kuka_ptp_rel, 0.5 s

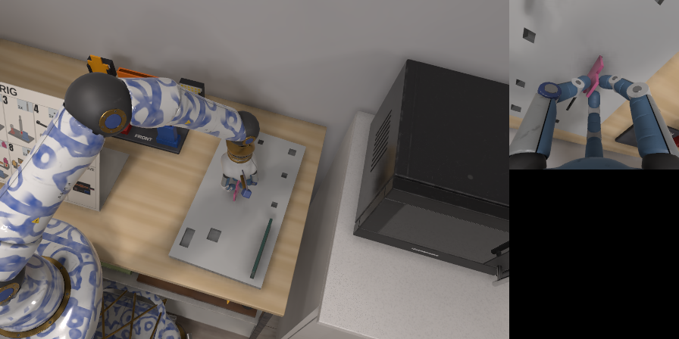R joints 26 50 -16 89 18 44 -137, 479 -313 78, 0 0 -100, 5 100 0, 14, tips 0 -14 147, 13 8 147, -14 8 147. Torso joints 585. Base. Camera -3 -415 1018, 49 6 -87, 26 -96 8

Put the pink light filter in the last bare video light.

GRIP(0.0)
SET_thumb({thumb_x 0.0, thumb_y 1.3, thumb_z -0.5})
SET_index({index_x -0.9, index_y -0.6, index_z -0.5})
SET_middle({middle_x 6.8, middle_y -3.8, middle_z -0.1})
